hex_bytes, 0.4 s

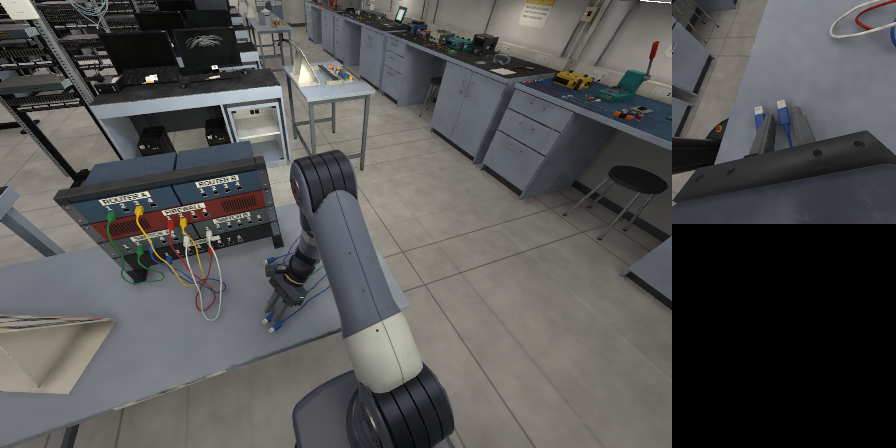R -188 731 357, -52 71 -47, -68 -1 74, 26. Base. Head -20 45. Camera 753, 0 71 71, 100 0 0

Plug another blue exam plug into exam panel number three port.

7F27F7816800800800FF6800800800800800
